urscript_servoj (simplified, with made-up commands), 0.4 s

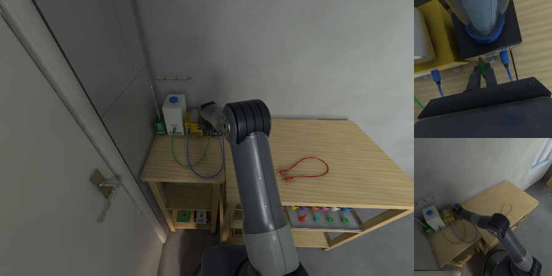R joints -18 53 61 -11 43 23, 697 174 62, 42 0 -91, 2 -100 1, 14. Torso joints 468. Base. Camera 24 158 658, 72 3 -69, 4 -100 0
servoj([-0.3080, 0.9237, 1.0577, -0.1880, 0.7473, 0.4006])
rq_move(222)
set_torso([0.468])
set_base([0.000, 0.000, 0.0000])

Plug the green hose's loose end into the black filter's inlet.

servoj([-0.3017, 0.9447, 1.0168, -0.1829, 0.7601, 0.3899])
rq_move(255)
set_base([0.000, 0.000, 0.0004])
